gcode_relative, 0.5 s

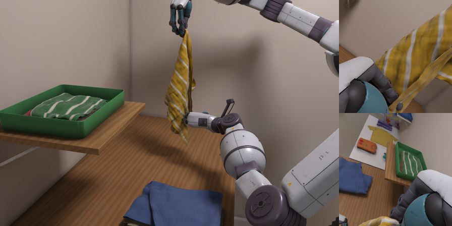R 708 -285 586, -3 -8 -100, 34 94 -9, 0, tips 21 44 155, 30 64 155, 6 63 155. L 633 -290 207, 31 -91 -27, -95 -32 1, 10, tips 22 -41 153, 30 -71 155, 6 -73 154. Base. Camera 468 974 669, 20 -92 -33, -97 -23 4

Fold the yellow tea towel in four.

T2 G91 G1 X3.0 Y1.2 Z-0.2 A0.0 B0.0 C0.0 S0.0
T2 M100 (thumb) -0.6 -6.9 0.1
T2 M100 (index) 0.0 7.6 -0.6
T2 M100 (middle) 0.0 7.8 0.1
